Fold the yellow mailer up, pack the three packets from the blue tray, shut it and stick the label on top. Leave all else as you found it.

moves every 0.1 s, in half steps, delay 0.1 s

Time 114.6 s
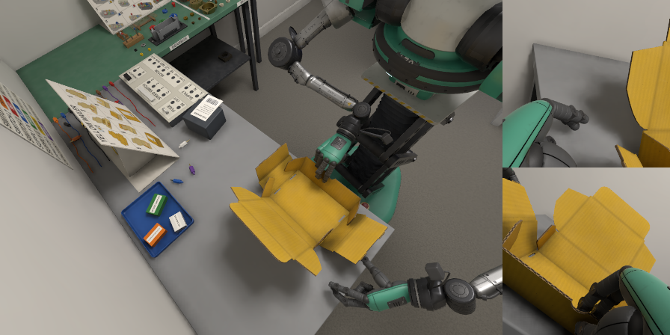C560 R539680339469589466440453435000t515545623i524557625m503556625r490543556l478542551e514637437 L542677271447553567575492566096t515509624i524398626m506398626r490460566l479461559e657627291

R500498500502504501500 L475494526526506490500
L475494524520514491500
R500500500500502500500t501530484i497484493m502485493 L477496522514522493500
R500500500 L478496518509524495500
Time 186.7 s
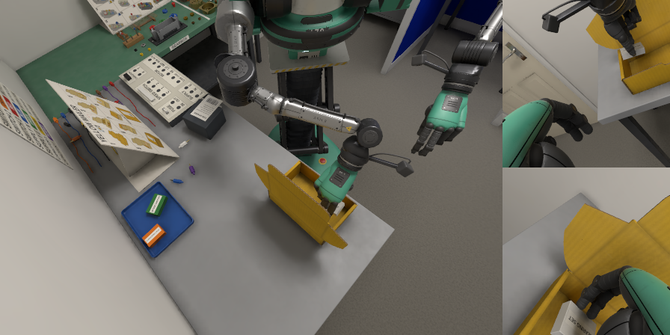C560 R537664310500600500434500425034t515522624i525571625m506569625r490543556l478541551e480605371 L597647348494599487543514589060t515491624i524416625m506416625r490460566l478461560e663593442

R495558496
R497558497
R497554497
R497544497
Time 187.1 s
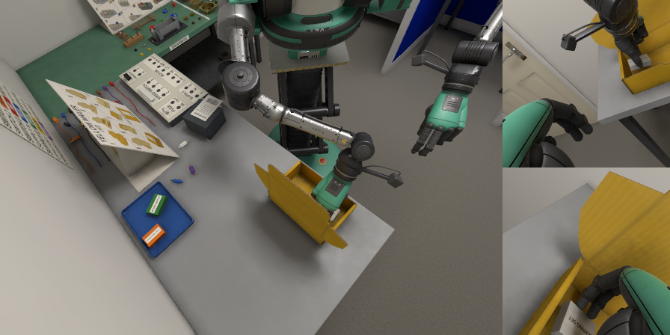C560 R536676309500600500434500425034t515522624i525571625m506569625r490543556l478541551e482611372 L597647348494599487543514589060t515491624i524416625m506416625r490460566l478461560e663593442

R498532499e506508502
R500526500
R502528501t502509499i499496500m500494499
R500528503t501504499i500499500m500498500
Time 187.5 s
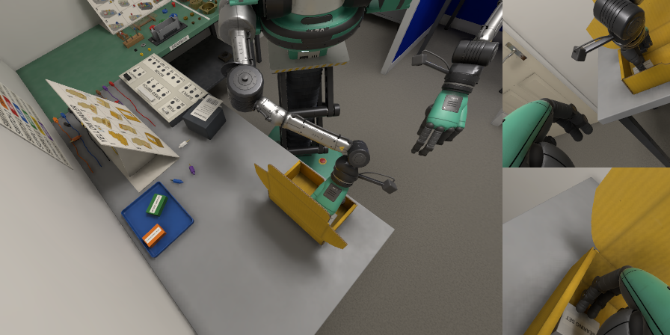C560 R536681308500600499433499425031t516522624i524567624m506569624r490543556l478541551e483612373 L597647348494599487543514589060t515491624i524416625m506416625r490460566l478461560e663593442

Rt500501500i500501501m500501501
R499528502t500501500i500503501m500503501
Rt500500499i500504501
Rt500499500i501505501m500505502
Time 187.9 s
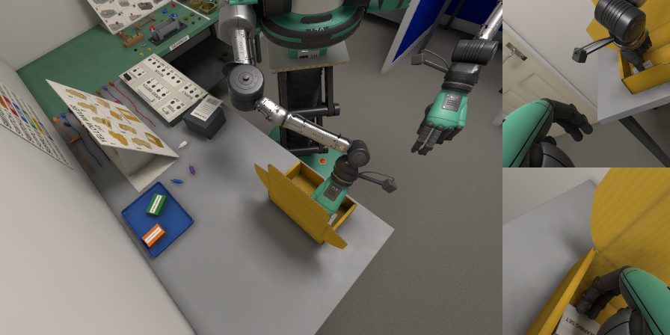C560 R536681308499600498434498425033t515520624i523566624m505569624r490543556l478541551e483612373 L597647348494599487543514589060t515491624i524416625m506416625r490460566l478461560e663593442

Rt501497499i501509501m501508501r500500501l500500501
Rt500495500i501513502m501507500r500497503l500500503
R500524503t500496500i501515503r500498506l500499503
Ri500510502m500501500r500499504l501498506
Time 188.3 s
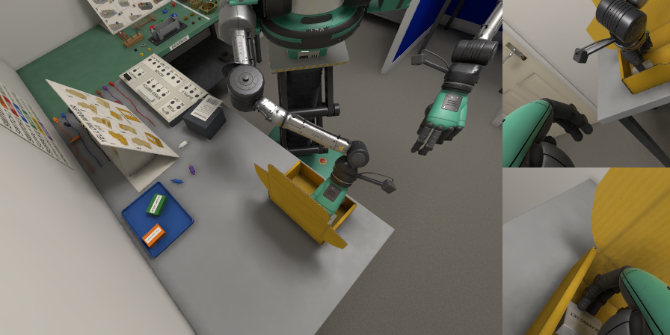C560 R536684309500600499434499425046t515516624i524576625m506578625r490541558l478541553e483613373 L597647348494599487543514589060t515491624i524416625m506416625r490460566l478461560e663593442

Ri500501500r500500503l500499503
Rt501500501i500499500r500500502l500500503
Rr500500502l500500502
Rr500500502
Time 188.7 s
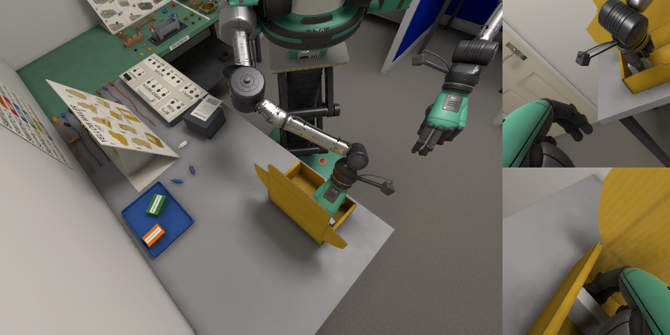C560 R536684309500600500434500425049t515515624i524580625m506578625r490541562l478540557e484613373 L597647348494599487543514589060t515491624i524416625m506416625r490460566l478461560e663593442

Ri500499500r500500502
Rr500500502l501500501
Rr500500502
R499500502
R499476502l500499501
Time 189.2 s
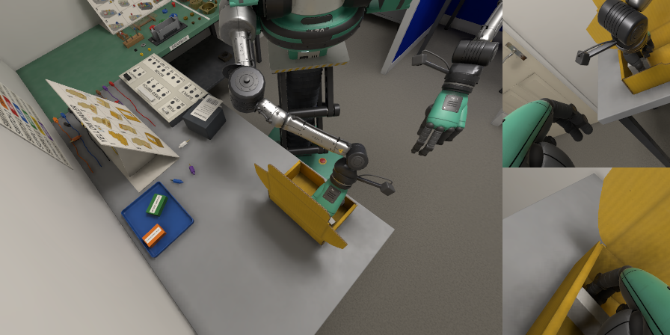C560 R536684309500600500434500425048t516515625i524579625m506578625r490541566l479540559e483613373 L597647348494599487543514589060t515491624i524416625m506416625r490460566l478461560e663593442

R502448501
R502428501
R502424504
R500420510e481460492
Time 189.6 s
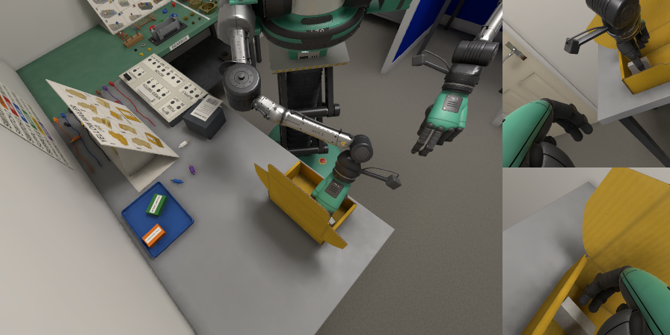C560 R536672309500600500434500425048t516515625i524578625m506578625r490541566l478539560e480608372 L597647348494599487543514589060t515491624i524416625m506416625r490460566l478461560e663593442

R495422522t499498499i500502500m500502500e475460492
R481444552500502500500t499492499i500507500m500508500e454476499
R462476583502506501500t500487500i500513500m500513500e437494505
R445496597500510503500t500484500i500516500m500516500e427504510
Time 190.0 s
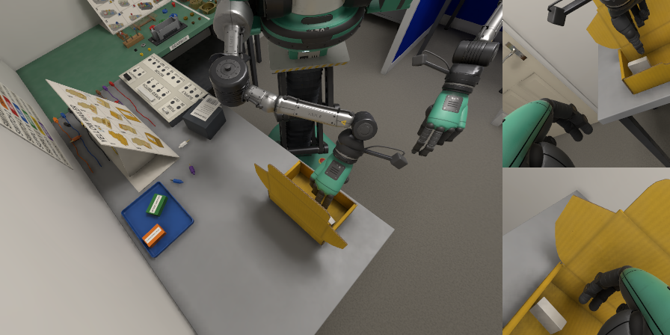C560 R533660319500600499432500426061t515509624i524585626m506585625r490541566l478539560e471603371 L597647348493599487543514589060t515491624i524416625m506416625r490460566l478461560e663592442

R434502596500510503500e424498513
R426502589500510503500e426470514
R420504584502510504500e429452517
R415506580503510503500e426464524
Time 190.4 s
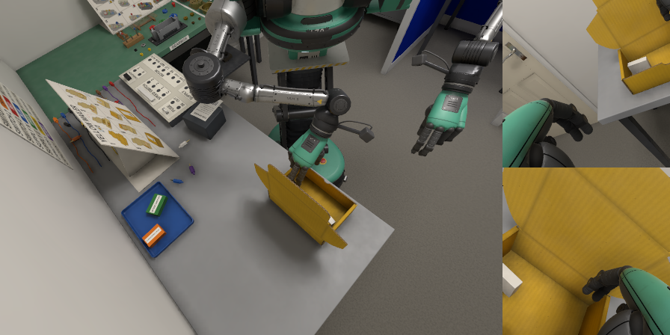C560 R518660338498600498427497431084t515498624i524596625m506596625r490541566l478539560e455598374 L597647348494599487543514589060t515491624i524416625m506416625r490460566l478461560e663593442

R412506578503510503500e424486533
R409508572502510504500e423498540
R406506563500510503500e421498549
R403506529503500503500e417492559
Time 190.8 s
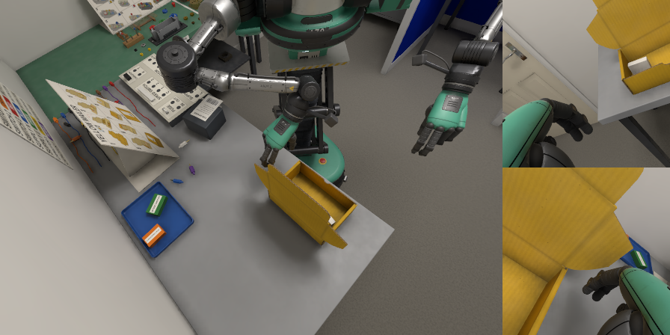C560 R502661351497600498423496436084t515497624i524596625m506596625r490541566l478539560e443596380 L597647348494599487543514589060t515491624i524416625m506416625r490460566l478461560e663593442

R401502488505488504500e418484567
R399500465506482505500e424482572
R400500461505482504500e432486576
R400498464503482505500e438490578
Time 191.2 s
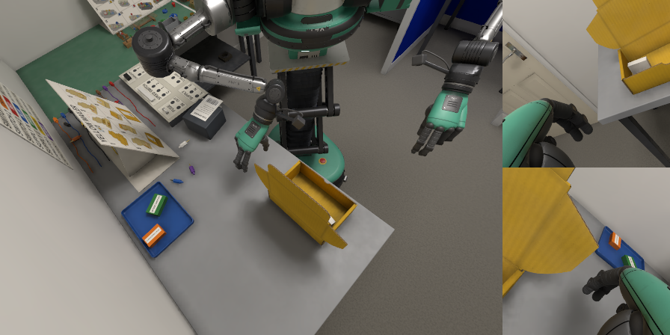C560 R478662348494600501430497428084t515497624i524596625m506596625r490541566l478539560e422593397 L597647348493599487543514589060t515491624i524416625m506416625r490460566l478461560e663593442

R400496464502482504500e449496577
R400498467503482503500e453496578
R397496467503482503500
R399496468502480504500
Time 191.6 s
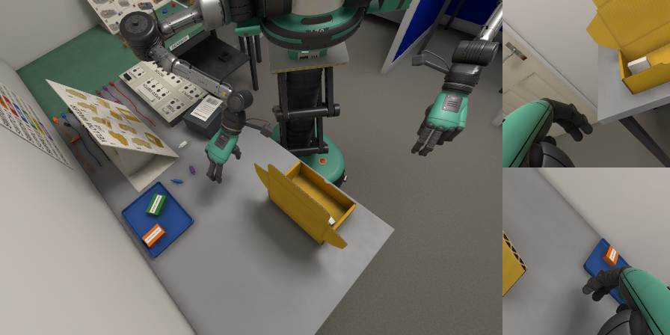C560 R457661341492600503441498420084t515497624i524596625m506596625r490541566l478539560e412592413 L597647348494599487543514589060t515491624i524416625m506416625r490460566l478461560e663593442

R397494467502480504500
R396494471503482505500
R397494474503482505500
R398492475502480504500
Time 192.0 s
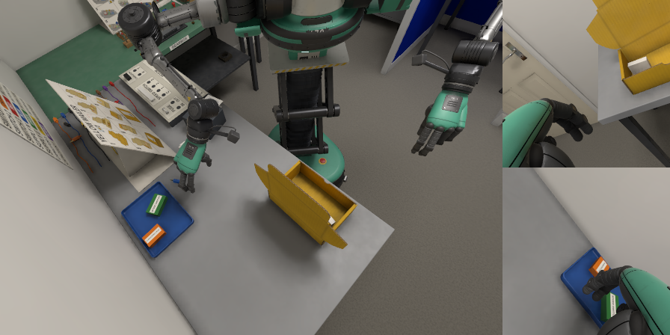C560 R435660334488599504452498412084t515497624i524596625m506596625r490541566l478539560e408593426 L597647348494599487543514589060t515491624i524416625m506416625r490460566l478461560e663593442

R397492477503480503500
R396492479503482503500
R396492479502482504500
R396490481502480504500
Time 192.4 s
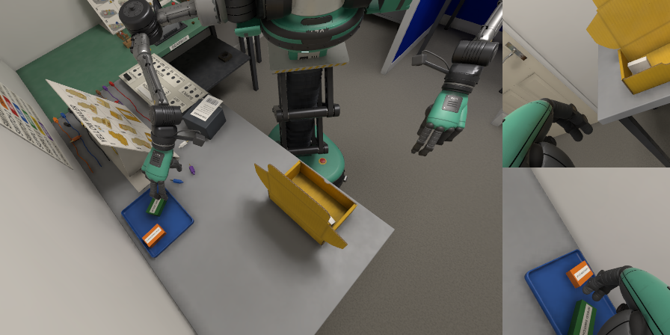C560 R413659330486599505465500406084t515497624i524596625m506596625r490541566l478539560e407593432 L597647348494599487543514589060t515491624i524416625m506416625r490460566l478461560e663593442

R401488485502482504500
R434492492500488503500
R474496497
R497498500
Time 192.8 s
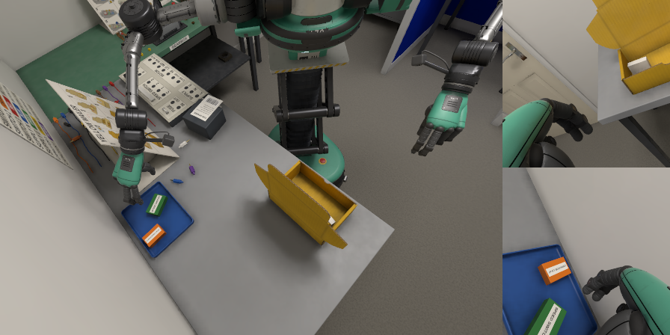C560 R399657327484599504474500403084t515497624i524596625m506596625r490541566l478539560e407593433 L597647348494599487543514589060t515491624i524416625m506416625r490460566l478461560e663593442

hold
hold
hold
hold
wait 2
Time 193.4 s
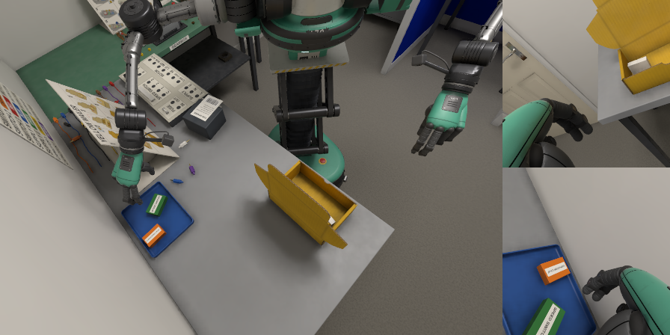C560 R399657327483599504474500404084t515497624i524596625m506596625r490541566l478539560e407593433 L597647348494599487543514589060t515491624i524416625m506416625r490460566l478461560e663593442

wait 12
Re500498497
Re500498497
R500498500e500498497
Re500500497
Re501500498
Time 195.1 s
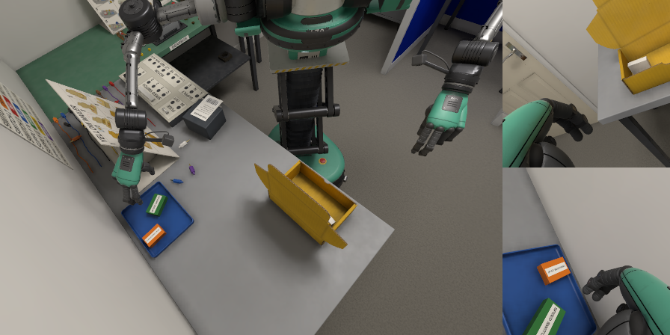C560 R399657327483599504474500404084t515497624i524596625m506596625r490541566l478539560e407593433 L597647348494599487543514589060t515491624i524416625m506416625r490460566l478461560e663593442

R500500500e500500497
Re500500497
Re505566507
R500498500e508594509
Re506584508
Re500516503
R497498500
R499500502
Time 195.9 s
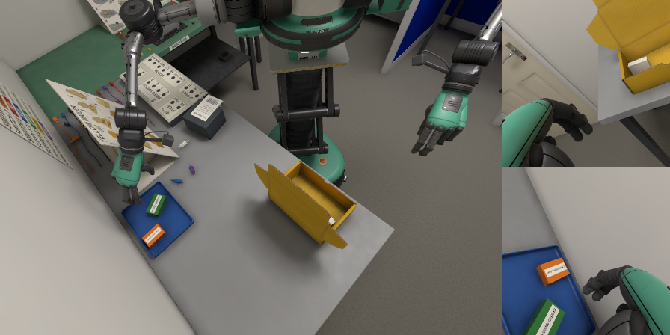C560 R399657328483598504474500404084t515497624i524596625m506596625r490541566l478539560e407595433 L597648348494599488544514589060t515491624i524416625m506416625r490460566l478461560e663594442

R500494500500500500500
hold
R500500500
hold
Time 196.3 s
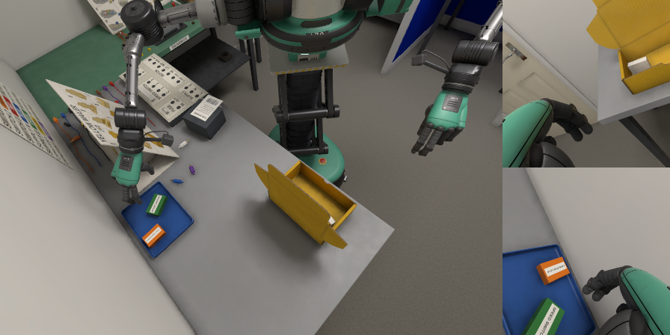C560 R399657328483599504474500404084t515497624i524596625m506596625r490541566l478539560e407595433 L597647348494599487544514589060t515491624i524416625m506416625r490460566l478461560e663593442

hold
hold
hold
R497524495e503486487
R495548488
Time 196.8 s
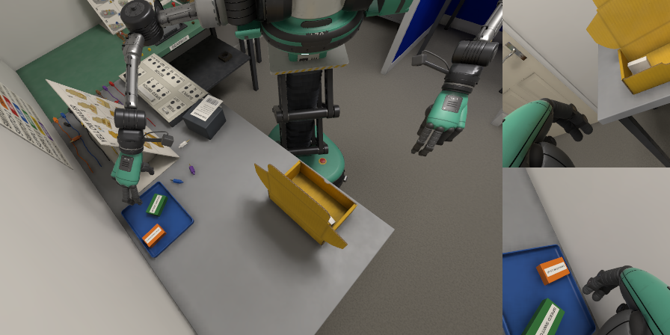C560 R399657327483599504474500404084t515497624i524596625m506596625r490541566l478539560e407594432 L597647348494599487544514589060t515491624i524416625m506416625r490460566l478461560e663593442

R493562484
R494568485
R494560482
R493558484
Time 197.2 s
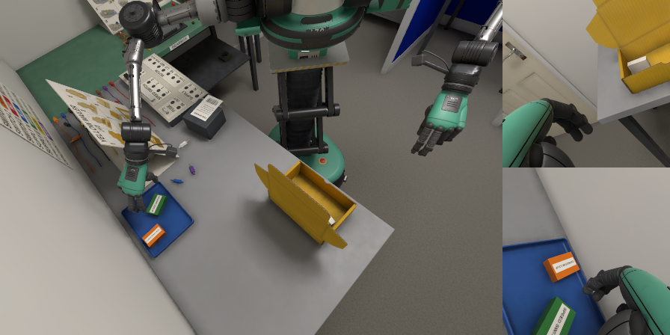C560 R398670324483598505474500403084t515497624i524596625m506596625r490541566l478539560e409594425 L597647348494599487543514589060t515491624i524416625m506416625r490460566l478461560e663593442

R495550491
R498542499
R500536500
R499534502
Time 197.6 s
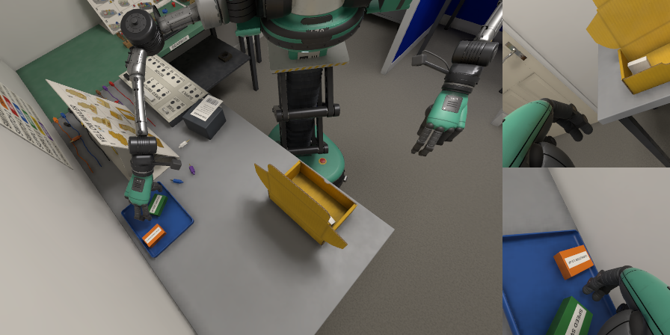C560 R397680322483598505474500404084t515497624i524596625m506596625r490541566l478539560e410596420 L597647348494599487543514589060t515491624i524416625m506416625r490460566l478461560e663593442

R500522500
hold
hold
Rt500504500i500497500m500497500
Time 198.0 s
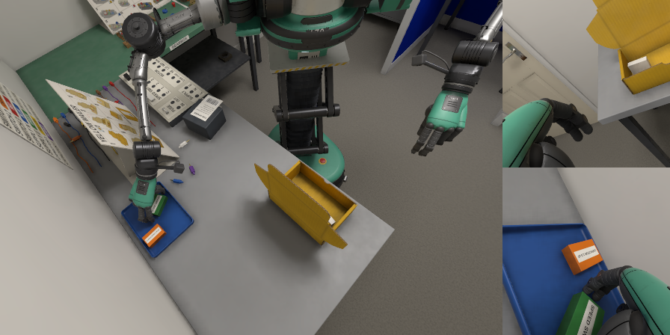C560 R397684322483598504474500404084t515497624i524597625m506596625r490541566l478539560e410597419 L597647348494599487543514589060t515491624i524416625m506416625r490460566l478461560e663593442

Rt500509500i500492500m500491500
Rt500511500i500488500m500488500
Rt500505500i500497500m500498500l500500499
Rt500511500i499494500m500496500r500500498l501501498
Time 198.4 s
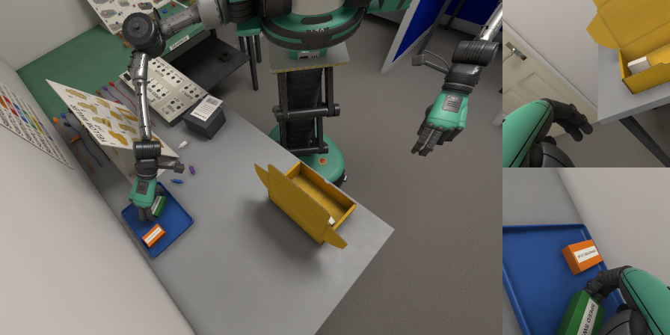C560 R397684322483598504474499403069t515505624i524589625m506589625r490541566l478539559e410597420 L597647348494599487543514589060t515491624i524416625m506416625r490460566l478461560e663593442

Rt501517499i499494500m500493499r500500497l501500497
Rt501518499i499492500m500491499l501501497
Rt501518499i500490500m500489499r500500497
Ri500489500r500500497l501500498
Rl500500498
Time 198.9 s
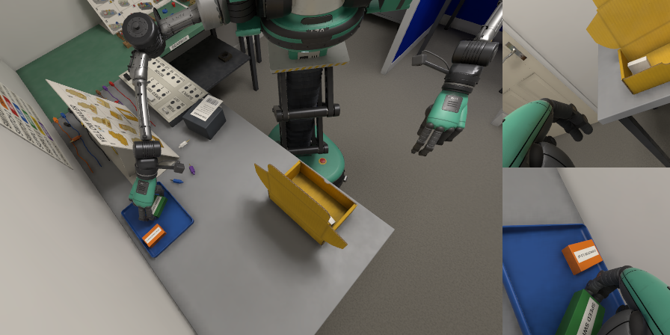C560 R397684322483598504474499403065t515508624i524588625m506588625r490541562l479540556e410597420 L597647348494599487543514589060t515491624i524416625m506416625r490460566l478461560e663593442

Rr500500497l500500498
hold
Rr500501497l500501498
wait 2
R500480500r499501498l500501498
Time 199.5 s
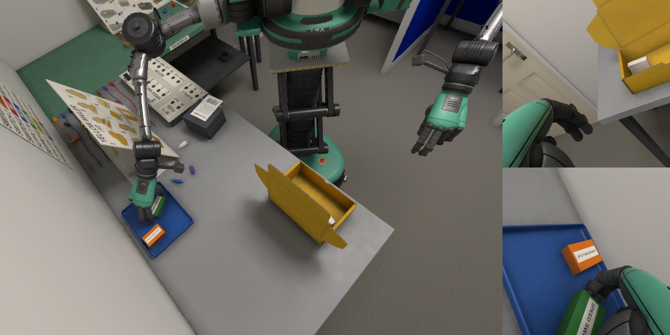C560 R397684322483598504474499404065t515508624i524588625m506588625r490541558l479541553e410597420 L597647348494599487543514589060t515491624i524416625m506416625r490460566l478461560e663593442

R500458500
R500442500
R507444504
R543456514500508500500
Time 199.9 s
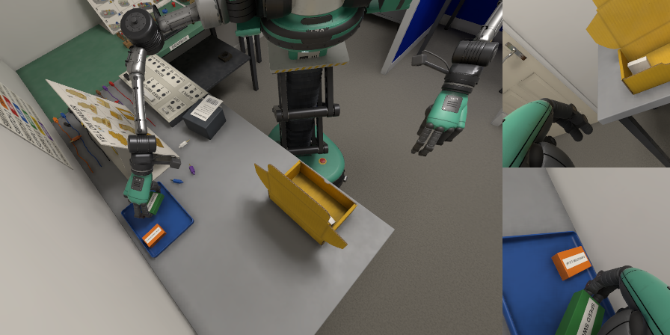C560 R397674323483598504474500404065t515508624i524588625m506587625r490542556l478541551e409595423 L597647348494599487543514589060t515491624i524416625m506416625r490460566l478461560e663593442

R582470526500514497500
R603476533498518496500
R604478534498520496500
R606480536498520496500
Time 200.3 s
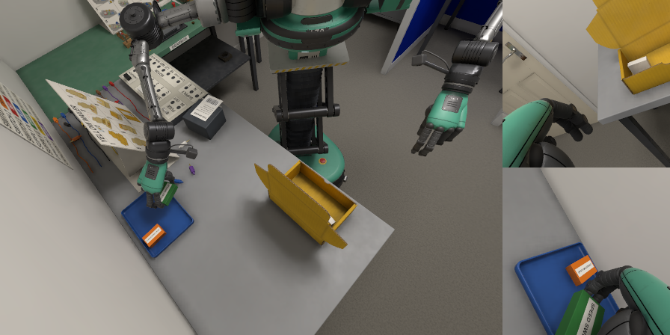C560 R416669329486599505463499407065t515508624i524588625m507587625r490542556l478541551e408594428 L597647348494599487543514589060t515491624i524416625m506416625r490460566l478461560e663593442

R606480536500518497500
R606482536500518497500
R607482534498520496500e508494465
R607484534498520496500
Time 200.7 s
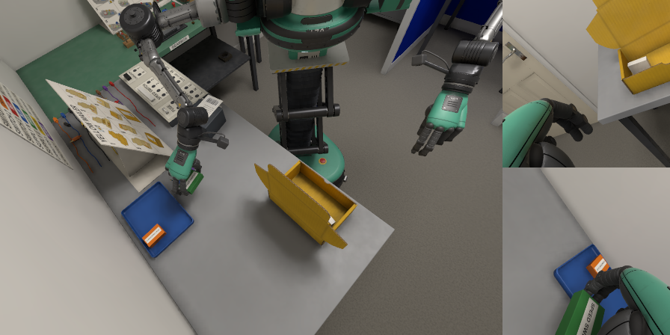C560 R438665336489599505450498413065t515508624i524588625m507587625r490542556l478541551e409594424 L597647348494599487543514589060t515491624i524416625m506416625r490460566l478461560e663593442

R607484534500518497500
R607488537500518497500
R608488535500520497500
R608490535499520494500e537494421
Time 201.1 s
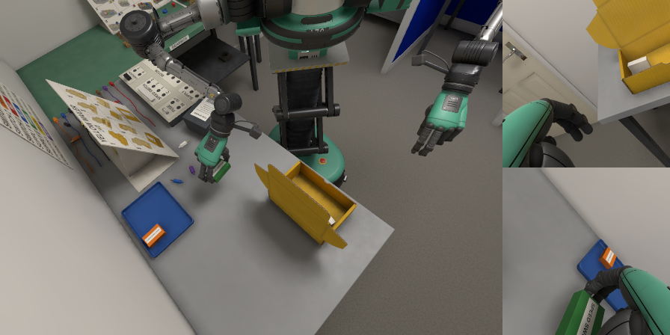C560 R460661343491600504439498421065t515508624i524588625m507587625r490542556l478541551e413594412 L597647348494599487543514589060t515491624i524416625m506416625r490460566l478461560e663593442

R608492535499518494500
R607492534500518497500
R608494535500518497500
R608496535500520497500e580510413
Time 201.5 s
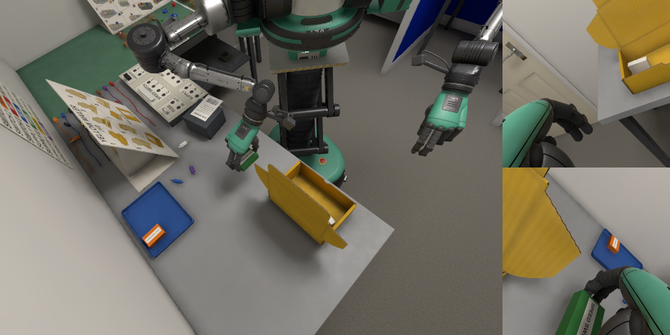C560 R483660351494600504429499430065t515508624i524588625m507587625r490542556l478541551e424595395 L597647348494599487543514589060t515491624i524416625m506416625r490460566l478461560e663593442

R608496527500516497500e590492416
R597498489502500501500e592466426
R585500448505482504500e587466442
R577500423506472505500e574480458
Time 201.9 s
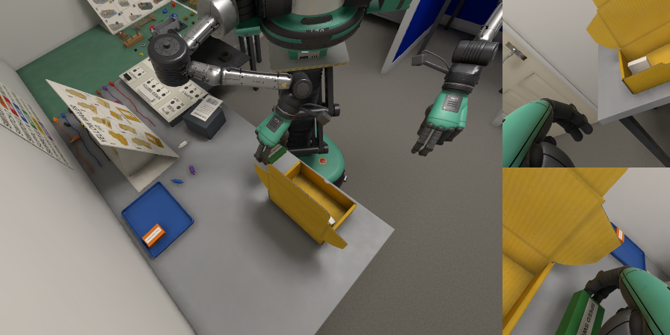C560 R503660349494600505428499431065t515508624i524587625m507587625r490542556l478541551e443591379 L597647348494599487543514589060t515491624i524416625m506416625r490460566l478461560e663593442

R574500421506470505500e573492465
R572500419506470505500
R572502419505470507500
R566506414503470505500
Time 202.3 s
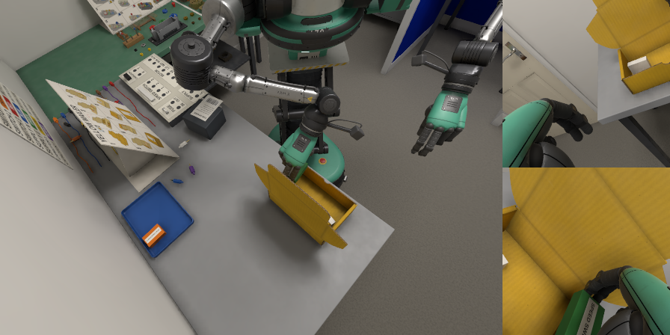C560 R518660332487599508444500417065t515508624i524588625m507587625r490542556l478541551e459590373 L597647348494599487543514589060t515491624i524416625m506416625r490460566l478461560e663593442

R556508417503472505500
R533506444502482501500
R511502478
hold
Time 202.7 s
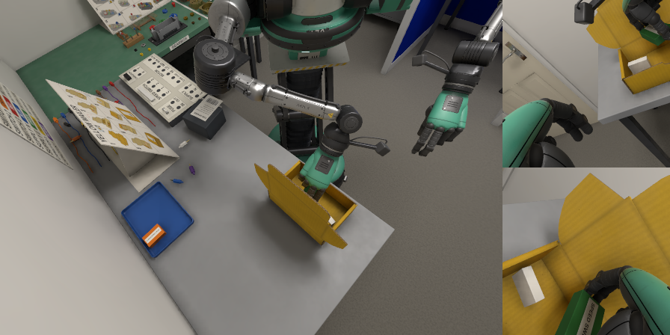C560 R526661321484598508455500411065t515508624i524588625m507587625r490542556l478541551e468591371 L597647348494599487543514589060t515491624i524416625m506416625r490460566l478461560e663593442

R497498500
R498502499e503492500
R498522499e506504499
R498544496e506518499
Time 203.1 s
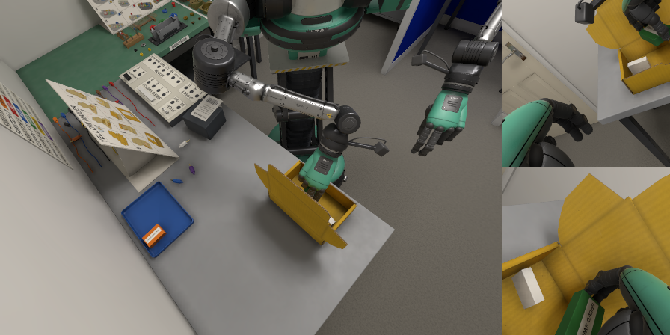C560 R526663320485599508455500411065t515508624i524588625m507587625r490542556l478541551e468591371 L597647348494599487543514589060t515491624i524416625m506416625r490460566l478461560e663593442

R495556496
R497556495
R497554495
R497554497
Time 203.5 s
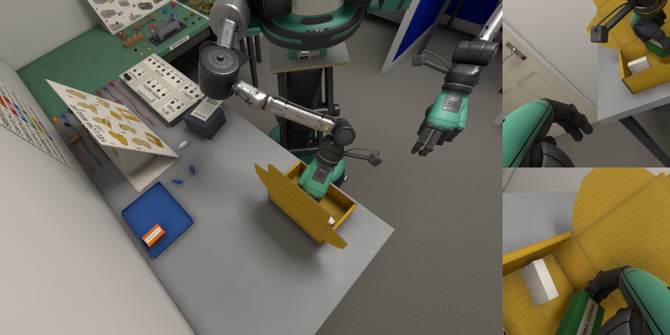C560 R525675319484598508455500411065t515508624i524588625m507587625r490542556l478541551e469597371 L597647348494599487543514589060t515491624i524416625m506416625r490460566l478461560e663593442

R498544499
R500532500
R498524499
R499522502t500514499i500493500m500493499r500501500
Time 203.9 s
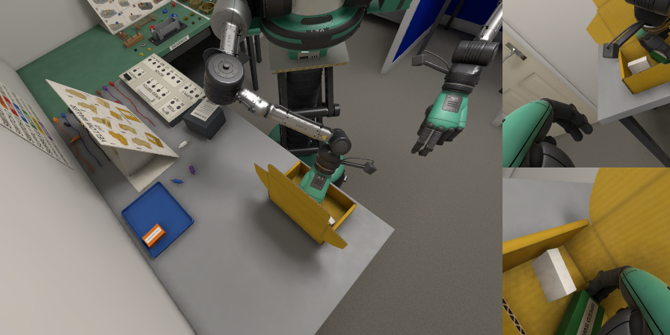C560 R525682319484598508455500411065t515508624i524587625m507587625r490542556l478541551e471602371 L597647348494599487543514589060t515491624i524416625m506416625r490460566l478461560e663593442

R500514500t500505500i500498500m500498500
R500504500t500499500i500501500m500501500r500499500
R500502500t500499500i500502500r500499500
Rt500499500i500502500m500502500
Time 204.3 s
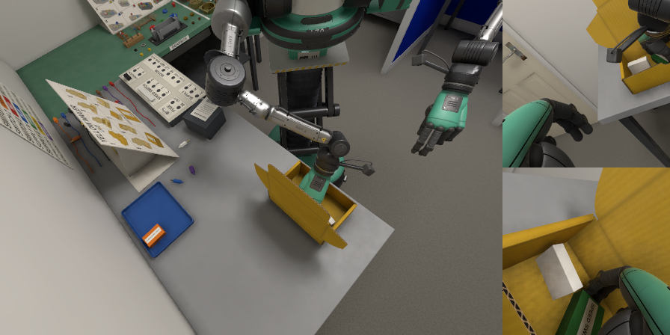C560 R525684319484599507455500411068t515506624i524588625m507588625r490542556l478541551e471603371 L597647348494599487543514589060t515491624i524416625m506416625r490460566l478461560e663593442

Rt500498500i500503500m500503500
Rt500494500i500507500m500506500r500500501l500499501
Rt500493500i500509500r500498503l501498503
Rt500495500i500509500r500499506l501498505
hold
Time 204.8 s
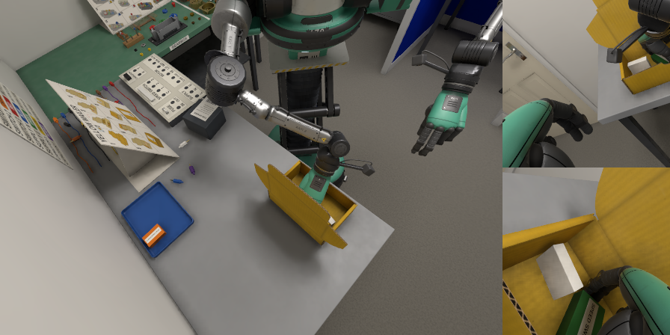C560 R525684319484599507455500411082t515498624i524597625m507595625r490540559l479539554e471603371 L597647348494599487543514589060t515491624i524416625m506416625r490460566l478461560e663593442

Rr500500503
Rt500501500r500500502l500500502
Rr500500502
Ri500499500r500500502l500500502
Ri500498500r500500502
Rr500500502l500500502
Ri500497500r500500502
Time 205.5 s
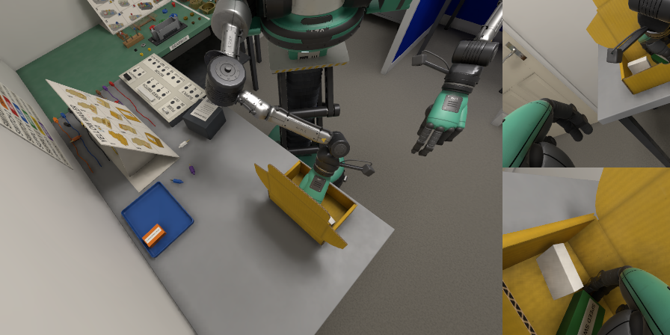C560 R525684319485599507455500411082t515499624i524598625m507595625r490540565l478539559e471603371 L597647348494599487543514589060t515491624i524416625m506416625r490460566l478461560e663593442

R500498500
R500482500e500484497
R500464500l501500500
R500454500i500499500
R502456501t500503500i500497500m500497500
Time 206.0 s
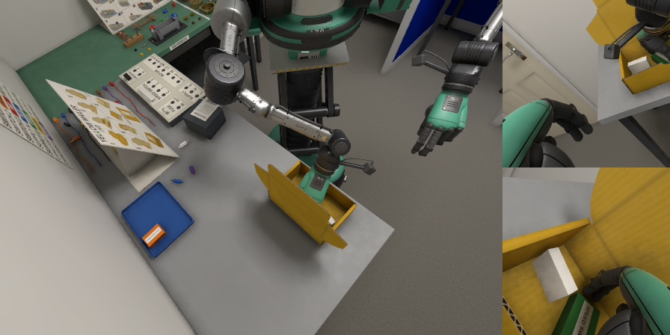C560 R525680319485599507455500411081t515499624i524595625m507595625r490540566l479539559e470599371 L597647348494599487543514589060t515491624i524416625m506416625r490460566l478461560e663593442

R503464500497510497500t500508500i500491500m500492500
R507472495494518492500t500512500i500487500m500488500
R512478489490524490500t500511500i500488500m500488500
R514484486490524490500t500511500i500488500m500488500
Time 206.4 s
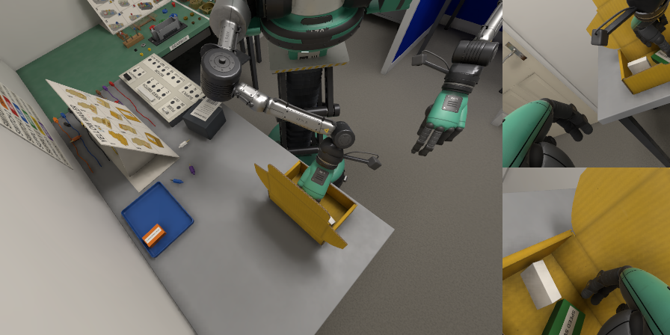C560 R526673318489599505448499415062t515508624i524585625m507586625r490540566l479539559e470598370 L597647348494599487543514589060t515491624i524416625m506416625r490460566l478461560e663593442

R517490486492524491500t500509500i500495500m500495500
R517494483492524491500t500503500i500495500m500495500
R515496482490524490500t500502500i500497500m500497500e524502499
R515498482490524490500t500499500i500499500m500499500
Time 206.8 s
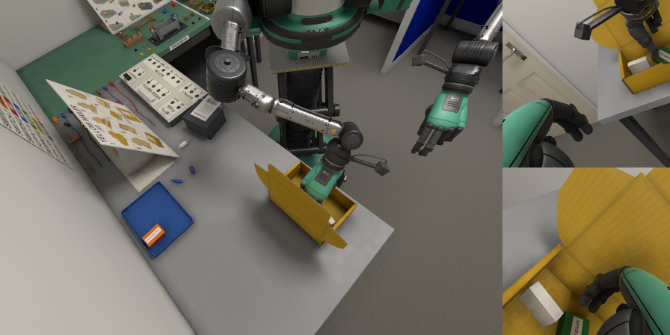C560 R530671315497600501433498425045t515517625i524577625m507577625r490540566l479539559e475599370 L597647348494599487543514589060t515491624i524416625m506416625r490460566l478461560e663593442

R515500482490522490500t500507499i500497500m500497499r500500499l500500499
R517504483490522490500t500501500i500499500m500499500r500500499l500500501
R517504480490524490500t500507499i500496499m500496499l500500499
R515506482490522490500t500499500i500501500m500500501r500500501l500500501
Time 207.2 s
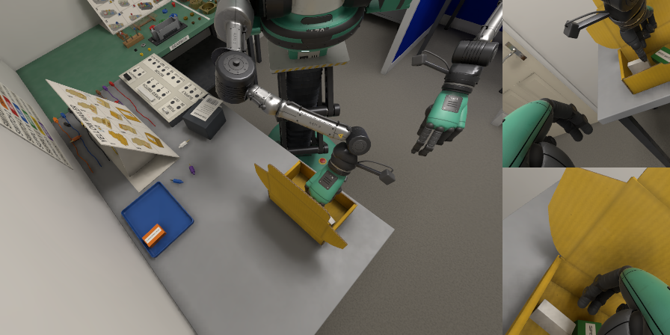C560 R533671310504600494422499438039t515520624i524574625m507574625r490540565l479539559e480601370 L597647348494599487543514589060t515491624i524416625m506416625r490460566l478461560e663593442

R509504489494514495500i500501500
hold
hold
hold
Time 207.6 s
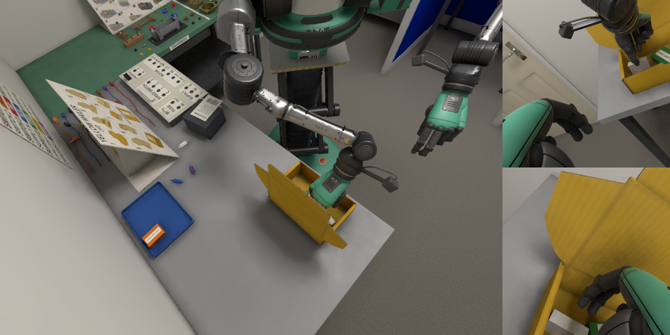C560 R535672308506599490417500445040t515520624i524574625m507574626r490540566l479539560e483602371 L597647348494599487543514589060t515491624i524416625m506416625r490460566l478461560e663593442

R500510497t500504500i500496500m500494499
R502520494
R504526493t500504500i500496500
R502526494t500503500i500496500m500497500
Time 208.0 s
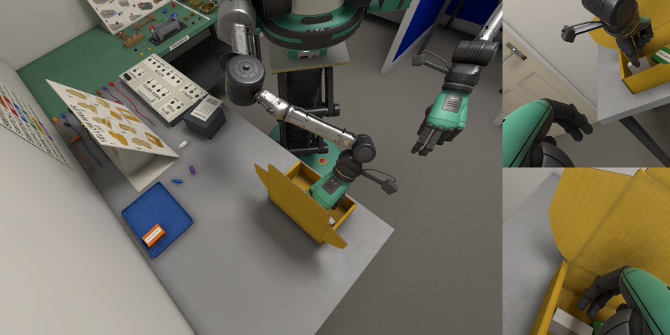C560 R535675307506599490417500445032t515523624i524571625m507569625r490540566l479539560e484604371 L597647348494599487543514589060t515491624i524416625m506416625r490460566l478461560e663593442

R501526493t500499500i500501500m499500500
R501524493t500504500i500498500m500498500r500500499l500500499
R501514496t500501500m500499500
Ri500499500m500499500
